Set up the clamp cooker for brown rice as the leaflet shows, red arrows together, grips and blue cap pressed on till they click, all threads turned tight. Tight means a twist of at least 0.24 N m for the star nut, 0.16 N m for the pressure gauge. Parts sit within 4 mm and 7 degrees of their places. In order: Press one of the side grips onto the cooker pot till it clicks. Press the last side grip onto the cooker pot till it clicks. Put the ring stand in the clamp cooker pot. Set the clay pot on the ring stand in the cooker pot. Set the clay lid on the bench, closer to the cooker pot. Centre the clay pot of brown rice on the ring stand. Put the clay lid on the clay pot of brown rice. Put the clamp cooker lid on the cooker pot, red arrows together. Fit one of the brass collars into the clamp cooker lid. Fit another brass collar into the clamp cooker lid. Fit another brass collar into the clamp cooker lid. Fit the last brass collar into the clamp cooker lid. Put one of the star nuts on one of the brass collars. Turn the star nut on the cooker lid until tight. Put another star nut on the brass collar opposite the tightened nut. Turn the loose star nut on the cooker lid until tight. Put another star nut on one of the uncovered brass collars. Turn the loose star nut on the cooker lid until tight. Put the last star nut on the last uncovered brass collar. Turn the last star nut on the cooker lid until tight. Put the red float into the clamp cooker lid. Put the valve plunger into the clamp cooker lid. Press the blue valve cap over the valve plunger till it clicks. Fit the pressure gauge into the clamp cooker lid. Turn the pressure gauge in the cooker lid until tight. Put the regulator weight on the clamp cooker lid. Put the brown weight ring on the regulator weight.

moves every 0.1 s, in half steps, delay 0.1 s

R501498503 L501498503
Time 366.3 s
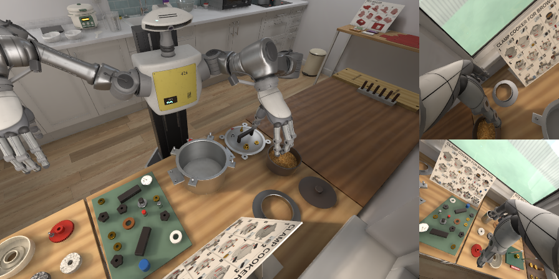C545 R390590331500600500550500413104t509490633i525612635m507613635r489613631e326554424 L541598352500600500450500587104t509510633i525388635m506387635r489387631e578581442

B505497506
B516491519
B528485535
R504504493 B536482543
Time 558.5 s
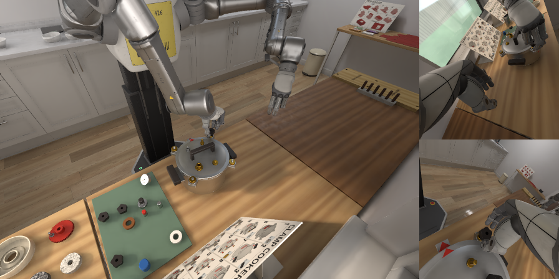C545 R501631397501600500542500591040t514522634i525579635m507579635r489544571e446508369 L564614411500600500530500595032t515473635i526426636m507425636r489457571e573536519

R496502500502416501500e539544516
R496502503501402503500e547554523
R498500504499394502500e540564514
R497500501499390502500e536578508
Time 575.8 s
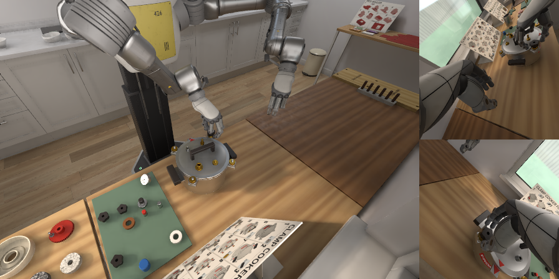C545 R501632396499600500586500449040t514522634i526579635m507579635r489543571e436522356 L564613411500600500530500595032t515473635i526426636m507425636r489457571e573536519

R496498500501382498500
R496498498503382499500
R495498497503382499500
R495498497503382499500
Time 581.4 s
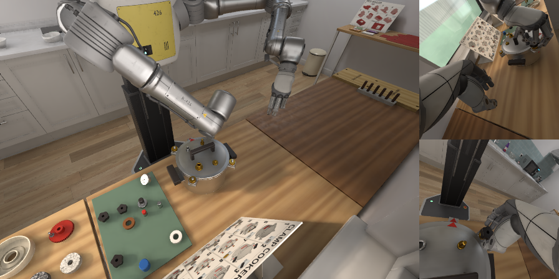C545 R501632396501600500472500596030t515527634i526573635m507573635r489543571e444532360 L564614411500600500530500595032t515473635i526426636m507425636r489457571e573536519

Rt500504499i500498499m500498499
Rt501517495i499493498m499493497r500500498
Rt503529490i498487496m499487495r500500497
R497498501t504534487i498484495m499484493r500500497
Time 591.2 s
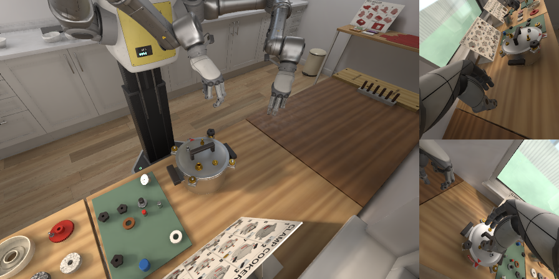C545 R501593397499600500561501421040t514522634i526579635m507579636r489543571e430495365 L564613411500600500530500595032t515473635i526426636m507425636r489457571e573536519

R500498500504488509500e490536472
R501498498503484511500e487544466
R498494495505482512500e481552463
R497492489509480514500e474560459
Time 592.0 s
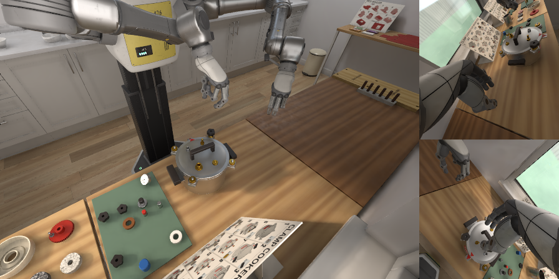C545 R499591392478597507580522444040t514522634i526579635m507579636r489543571e419518349 L564613411500600500530500595032t515473635i526426636m507425636r489457571e573536519

R467490446515462515500e439590461
R460490435516460513500e433594464
R449492425517458511500e429596471
R439496418519456508500e421590478
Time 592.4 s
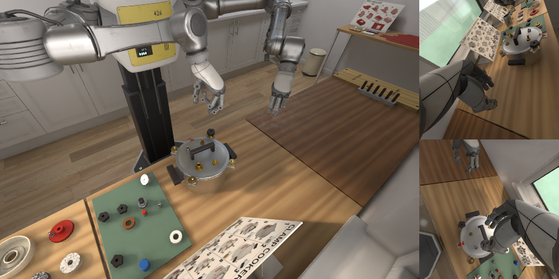C545 R491589379467594510589535472040t514523634i526579635m507579636r489543571e404537341 L564613411500600500530500595032t515473635i526426636m507425636r489457571e573536519

R428502414519454503500e415588484 Le501504494
R419502409516454500500e415586493
R408506408516454495500e411578500
R400510411515452492500e410570507
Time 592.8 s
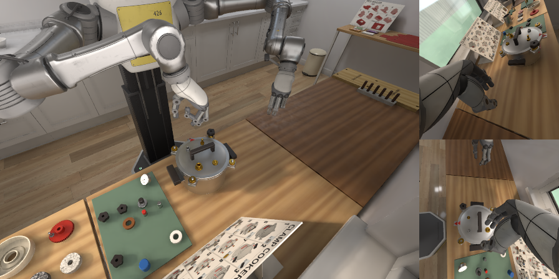C545 R475590360464593511593536507040t514523634i526579635m507579636r489543571e385554340 L564613411500600500530500595032t515473635i526426636m507425636r489457571e573536519

R396512415514454487500e414564513
R393510420511456483500e411554518
R390510426508458481500e418546522
R392508436506460480500e426538524
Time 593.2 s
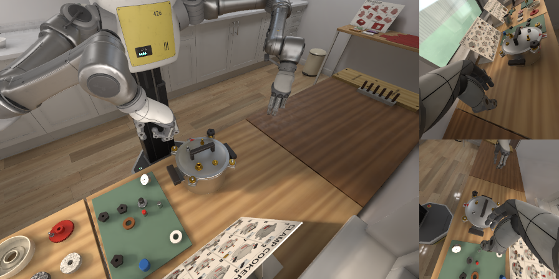C545 R454592343473596508590522539040t514523634i526579635m507579636r489543571e364565344 L563613411500600500530500595032t515473635i526426636m507425636r489457571e573536519

R399506444504462480500e433526523
R405506452501466480500e438518524
R412502460499470481500e447520524
R424500469498474483500
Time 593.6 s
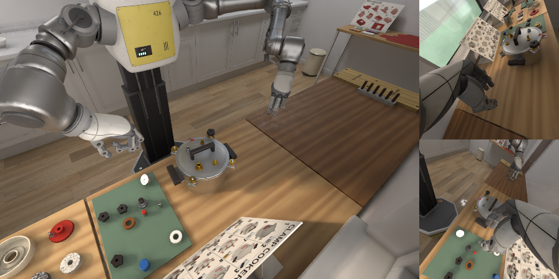C545 R434594332487599504580508560040t514523634i526579635m507579636r489543571e349570350 L563613411500600500530500595032t515473635i526426636m507425636r489457571e573536519

R433498476497478485500
R446498483496482486500
R457498486497486489500
R472498492498490492500
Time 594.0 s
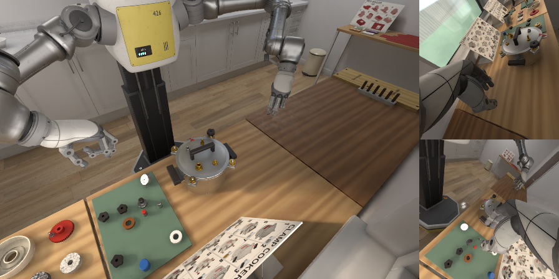C545 R423594328498600501571501570040t514523634i526579635m507579636r489543571e341571354 L563613411500600500530500595032t515473635i526426636m507425636r489457571e573536519

R484496496e502508501
R493498501500498500500e507510499
Re508504498
hold
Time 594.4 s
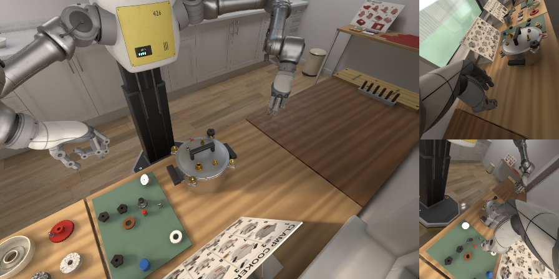C545 R421593327500600500570500572040t514523634i526579635m507579636r489543571e340572354 L563613411500600500530500595032t515473635i526426636m507425636r489457571e573536519

hold
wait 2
R500498504
hold
hold
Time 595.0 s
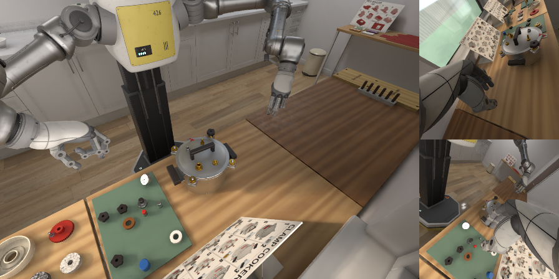C545 R421593327500600500570500572040t514523634i526579635m507579636r489543571e340571354 L563613411500600500530500595032t515473635i526426636m507425636r489457571e573536519

hold
R501510503t500499500i500501500m500501500
R501526503
R499554502
R499578502
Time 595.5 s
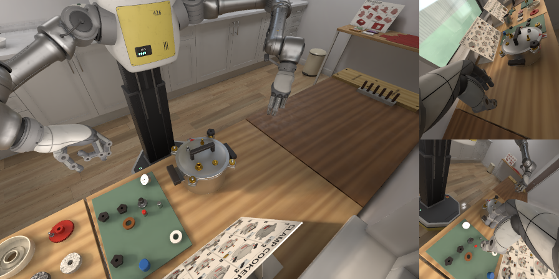C545 R421599327500600500570500572042t514522634i526580635m507580636r489543571e340574355 L563613411500600500530500595032t515473635i526426636m507425636r489457571e573536519

R499596502
R498602504
R498604504498498499500
R499602502
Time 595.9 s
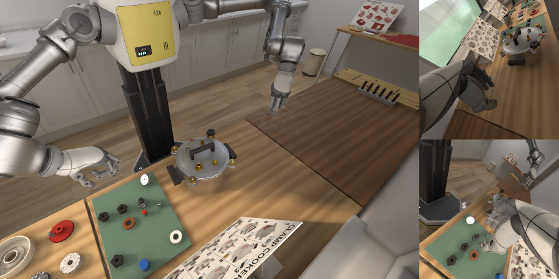C545 R421621327500600501569500572042t514522634i526580635m507580636r489543571e339585360 L563613411500600500530500595032t515473635i526426636m507425636r489457571e573536519

R499602502
R499602502
R500598504
R501590503
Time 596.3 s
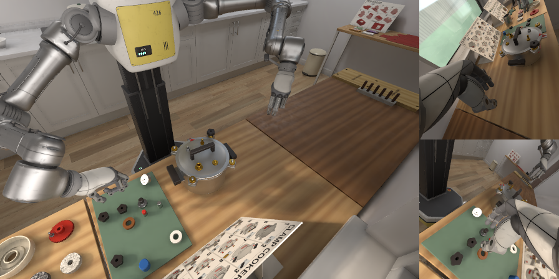C545 R421642327500600501569499572042t514522634i526580635m507580636r489543571e341594364 L563613411500600500530500595032t515473635i526426636m507425636r489457571e573536519

R499570502
R499546502
R498522504
hold
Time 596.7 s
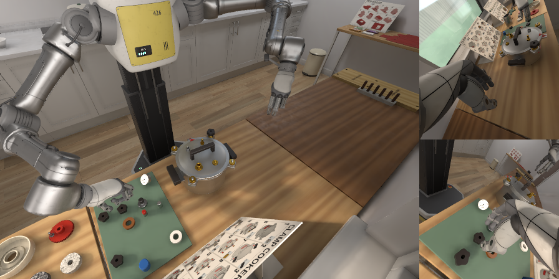C545 R421653327500600501569500572042t514522634i526580635m507580636r489543571e343598365 L563613411500600500530500595032t515473635i526426636m507425636r489457571e573536519

hold
hold
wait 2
R500498500 L501500503
hold
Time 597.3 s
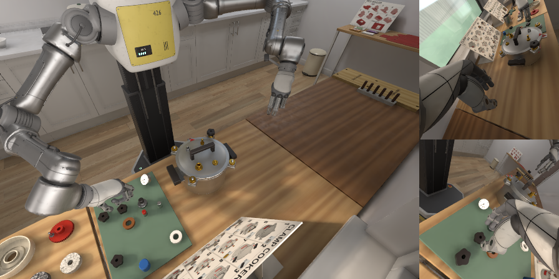C545 R421653327500600500569500572042t514522634i526580635m507580636r489543571e343599366 L564613411500600500530500595032t515473635i526426636m507425636r489457571e573536519

hold
hold
R499518502500504500500
R499538502
R498548504500504500500
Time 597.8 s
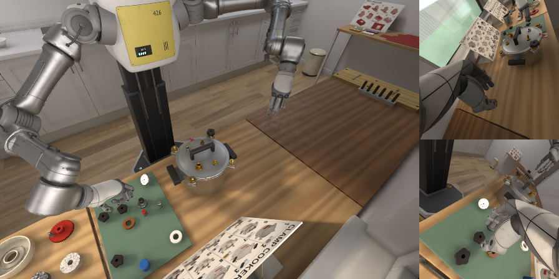C545 R421656327500600500570500571042t514522634i526580635m507580636r489543571e344600367 L564613411500600500530500595032t515473635i526426636m507425636r489457571e573536519

R498542504t500502500i500498500m500498500
R499528502t501506500i500495500m500494500
R499512502t501509500i500492500m500491500
Rt502510500i500490500m500489500
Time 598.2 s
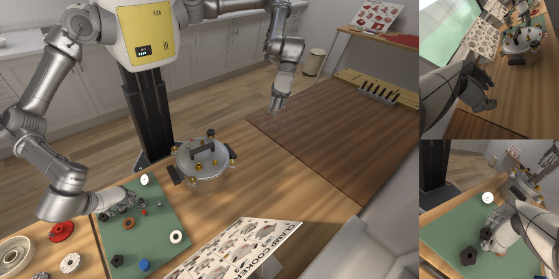C545 R421664327500600500571500570035t514525634i526577635m507576636r489543571e345603368 L564613411500600500530500595032t515473635i526426636m507425636r489457571e573536519

Rt501504500i500495500m500494500
R499500502t500503499i499499500m500497499
R499500502t501514496i499495498m500494497r500500498
Rt502524493i498490497m499490495r500500497
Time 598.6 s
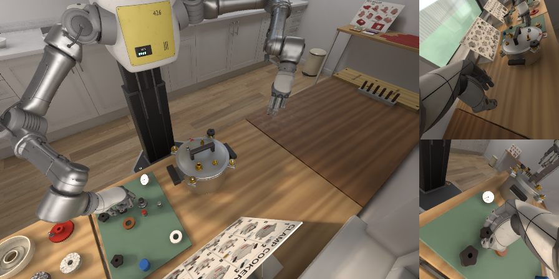C545 R421664327500600500571500570028t515528635i526572636m507572636r489543571e345603368 L564613411500600500530500595032t515473635i526426636m507425636r489457571e573536519

Rt503526491i498489496m499488494r500500497
R501488503t502526492i498488497m499487495r500500497
R504466505t502525491i499487496r500500497
R521446507500496500500t502525492r500500497
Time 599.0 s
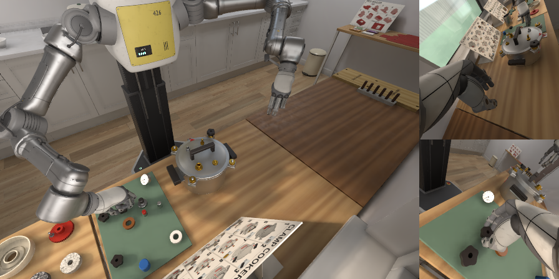C545 R422663327500600500571500570025t515530634i525572635m506571635r489544567e345602368 L564613411500600500530500595032t515473635i526426636m507425636r489457571e573536519

R548432512500490500500t502525492r500501497
R573430516500486500500t501521494i498489497m500488496r500501497
R589434520500484500500t501517495i498491498m500491497r500501497
R599442523500484500500t501518495r500501497
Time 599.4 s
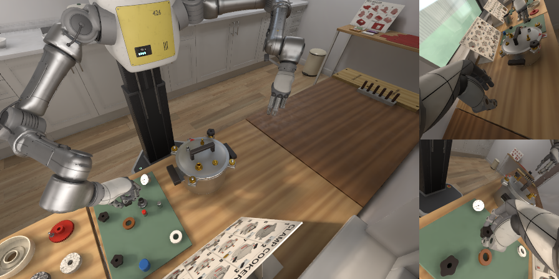C545 R433649329500600500566500575025t515530634i526571635m506571636r489544563e353599361 L564613411500600500530500595032t515473635i526426636m507425636r489457571e573536519

R601444524500484500500t501518495
R599444523501484498500t501518495r500501499
R599444523501484498500t501519494i498490497m500490496r500501499
R600446526501484498500t501522494i498489497m500489496
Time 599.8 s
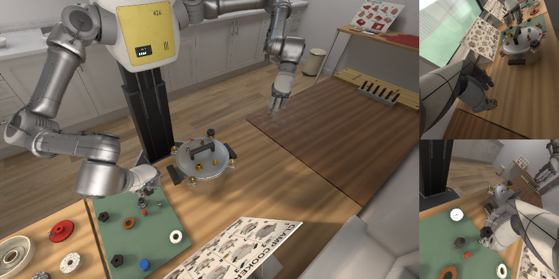C545 R454638334500600500556500583025t515530634i526571636m506571636r489546561e371597355 L564613411500600500530500595032t515473635i526426636m507425636r489457571e573536519

R601446524500484500500t502524492i498488496m500487495
R599448523500486500500t502525492i498487496
R596450524500486500500t502525492
R580464520499488497500t502526492
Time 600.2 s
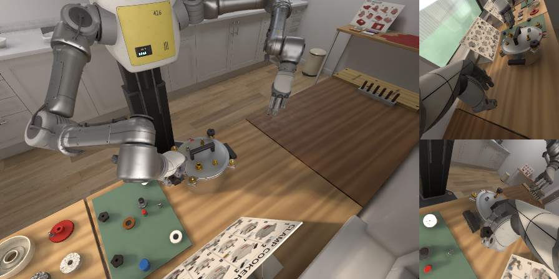C545 R475627338500600500547500588025t515530634i526571635m507571636r489546560e392592351 L564613411500600500530500595032t515473635i526426636m507425636r489457571e573536519

R554488513499490497500t502526492
R526502507t502526492
R507504504t501523493i498489497m500488496
Rt500518495i499491498m500491497
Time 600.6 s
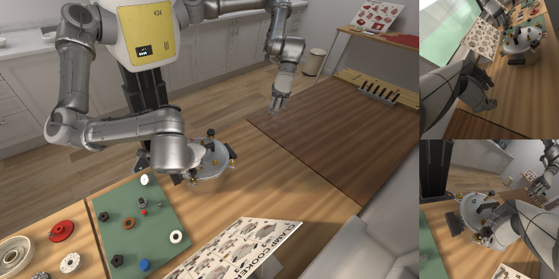C545 R485625341500600500542500591025t515530634i526571635m507571636r489546560e400590351 L564614411500600500530500595032t515473635i526426636m507425636r489457571e573536519

Rt500518495
Rt500518495
Rt500518495
Rt500518495
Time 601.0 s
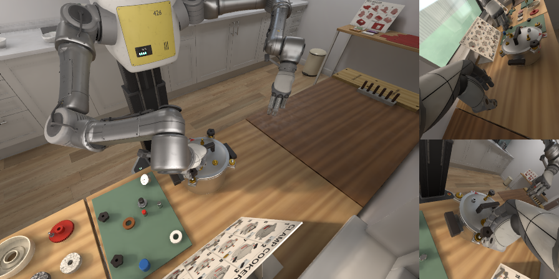C545 R485625341501600500542500591025t515530634i526571636m507571636r489546560e400590351 L564613411500600500530500595032t515473635i526426636m507425636r489457571e573536519

Rt500518495
Rt500518495
Rt500518495
Rt500518495
Rt500518495
R496502500t500518495
R496512500499500502500t500518495
R497524501t501518495
R499528502t501518495
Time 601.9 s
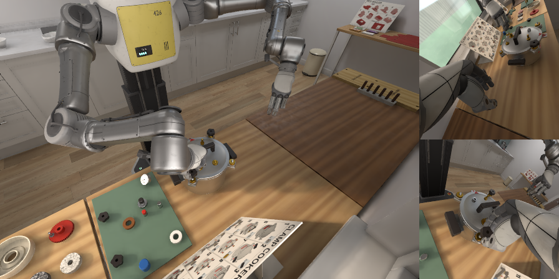C545 R485627340500600500542500591025t515530634i526571636m507571636r489546560e400591352 L564613411500600500530500595032t515473635i526426636m507425636r489457571e573536519

R498524504t501518495
R496514503t501518495
Rt501518495
Rt501521494i498490497m499489496
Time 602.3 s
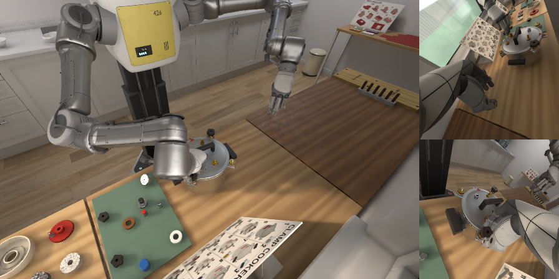C545 R485631341500600500542500591025t515530634i526571636m507571636r489546560e400592353 L564613411500600500530500595032t515473635i526426636m507425636r489457571e573536519

Rt501523492i498489496m499488495
R497502501500506500500t502527491i497487496m499486495
R497502501500546500500t502528490m500486494
R498502499500590500500t502528490
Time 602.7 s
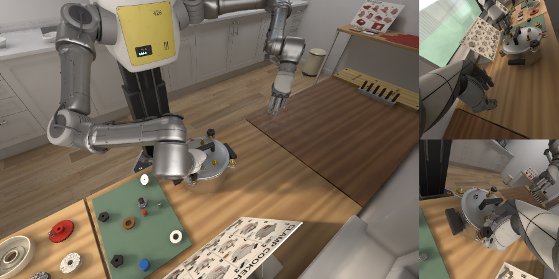C545 R485631341500600500546500589025t515530634i526571635m507570635r489546560e400592353 L564614411500600500530500595032t515473635i526426636m507425636r489457571e573536519

R496502500498614499500t502528490i498486496
R496502500499618497500t502528490m499487495e429566539
R497504501499618497500t502528490
R499504502499618497500t502528491e477572556
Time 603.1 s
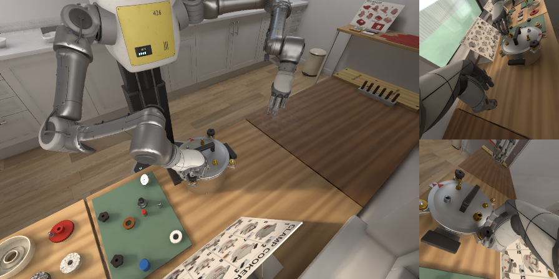C545 R485631341499600500598501520025t515530634i526571635m507571635r489546560e383606360 L564613411500600500530500595032t515473635i526426636m507425636r489457571e573536519

R500502500498618499500t502528491
R500502500498616499500t502528490e537570567
R500504500498618499500t502528490
R498502499498612499500t501522493i498490497m500490496
